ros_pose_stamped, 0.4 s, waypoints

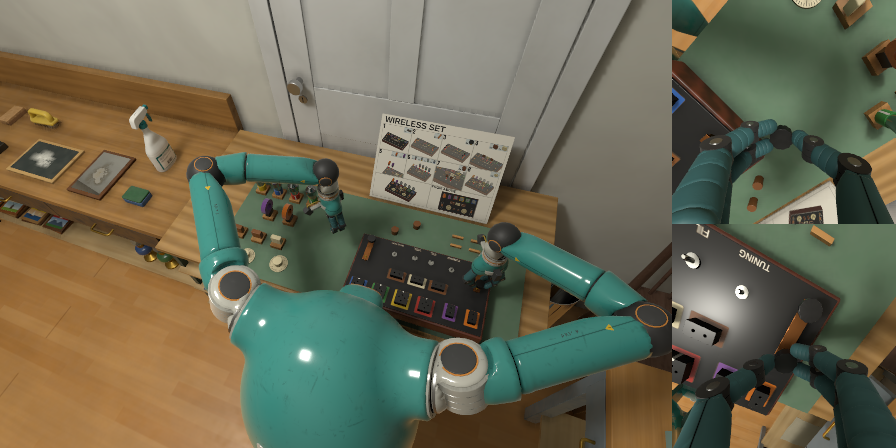R 379 -273 117, 0 1 -100, 51 -86 -1, 16, tips 0 -18 146, 12 15 146, -12 17 146. L 425 184 143, 0 0 -100, 68 74 0, 16, tips 0 16 145, 12 -15 146, -12 -18 146. Base. Camera -171 -143 1118, 50 27 -82, 36 -93 -8
right_pose: {position: {x: 0.3789, y: -0.2729, z: 0.1173}, orientation: {x: -0.965, y: -0.264, z: 0.000, w: 0.003}}
right_gripper: {position: 0.0161}
right_thumb: {thumb_x: 0.0000, thumb_y: -0.0175, thumb_z: 0.1455}
right_index: {index_x: 0.0115, index_y: 0.0148, index_z: 0.1460}
right_middle: {middle_x: -0.0115, middle_y: 0.0165, middle_z: 0.1464}
left_pose: {position: {x: 0.4247, y: 0.1844, z: 0.1426}, orientation: {x: 0.363, y: 0.932, z: 0.000, w: 0.000}}
left_gripper: {position: 0.0160}
left_thumb: {thumb_x: 0.0000, thumb_y: 0.0163, thumb_z: 0.1451}
left_index: {index_x: 0.0115, index_y: -0.0155, index_z: 0.1465}
left_middle: {middle_x: -0.0115, middle_y: -0.0182, middle_z: 0.1461}
base: {forward: 0.0000, left: 0.0000, turn_left: 0.000}

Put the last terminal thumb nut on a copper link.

right_pose: {position: {x: 0.3788, y: -0.2730, z: 0.1176}, orientation: {x: -0.965, y: -0.262, z: 0.000, w: 0.003}}
right_gripper: {position: 0.0012}
right_thumb: {thumb_x: 0.0000, thumb_y: -0.0051, thumb_z: 0.1410}
right_index: {index_x: 0.0115, index_y: 0.0068, index_z: 0.1432}
right_middle: {middle_x: -0.0115, middle_y: 0.0058, middle_z: 0.1427}
left_pose: {position: {x: 0.3865, y: 0.0890, z: 0.1445}, orientation: {x: 0.285, y: 0.958, z: 0.001, w: -0.003}}
left_gripper: {position: 0.0011}
left_thumb: {thumb_x: 0.0000, thumb_y: 0.0048, thumb_z: 0.1408}
left_index: {index_x: 0.0115, index_y: -0.0058, index_z: 0.1433}
left_middle: {middle_x: -0.0115, middle_y: -0.0095, middle_z: 0.1435}
base: {forward: -0.0001, left: 0.0000, turn_left: 0.000}
